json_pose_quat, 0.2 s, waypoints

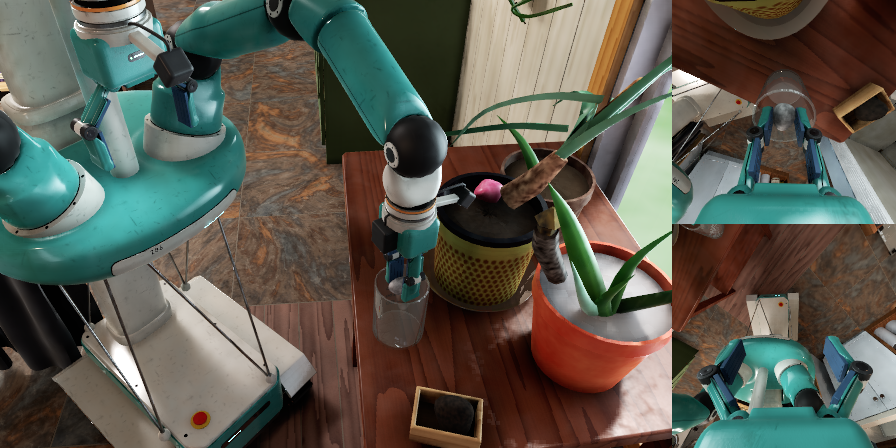R 417 -117 374, 0 0 -100, 0 -100 0, 96. L 622 99 114, 0 0 -100, 94 -34 0, 28. Camera 910 -362 711, -50 55 -67, 75 66 -2
{"right": {"position": [0.417, -0.117, 0.374], "rotation": [0.000, -1.000, 0.000, 0.001], "gripper": 0.096}, "left": {"position": [0.622, 0.099, 0.114], "rotation": [0.002, -0.819, -0.573, 0.000], "gripper": 0.028}}

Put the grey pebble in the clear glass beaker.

{"left": {"position": [0.622, 0.099, 0.093], "gripper": 0.014}}
